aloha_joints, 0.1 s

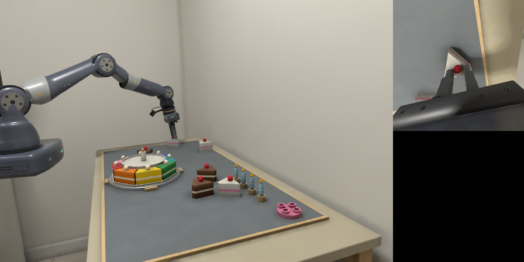R joints -32 75 34 -4 63 24, 644 357 65, 15 2 -99, -17 98 0, 25. Torso joints 548. Base. Camera 573 -1042 348, 13 97 -19, 99 -14 -5
[-0.566, 1.314, 0.587, -0.065, 1.104, 0.418, 0.23, 0.548, 0.000, 0.000, 0.000]

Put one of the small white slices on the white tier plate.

[-0.566, 1.316, 0.583, -0.065, 1.108, 0.418, 0.18, 0.548, 0.000, 0.000, 0.000]
